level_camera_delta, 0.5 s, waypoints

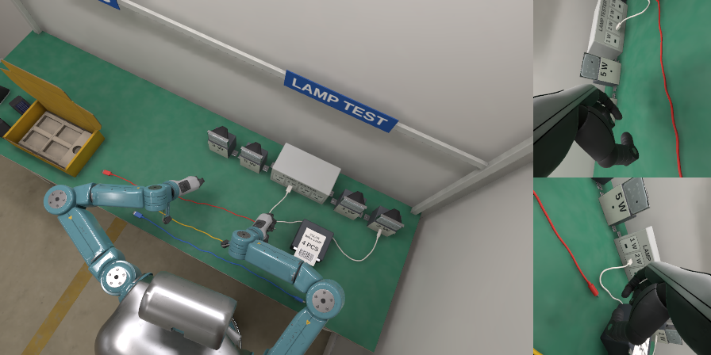R 91 1205 252, 41 90 -14, 32 0 95, 13, tips 18 27 106, 18 67 108, 6 43 74. L -210 1213 426, -19 90 39, -90 0 -44, 15, tips 17 -26 107, 17 -68 108, 6 -43 74. Base. Camera 1289, 6 93 35, 100 -6 0

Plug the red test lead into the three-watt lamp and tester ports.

R499543537501499500501t500500500i500500500m500500500 L396497543500470500501t501501500i500500500m499500500 B500500500
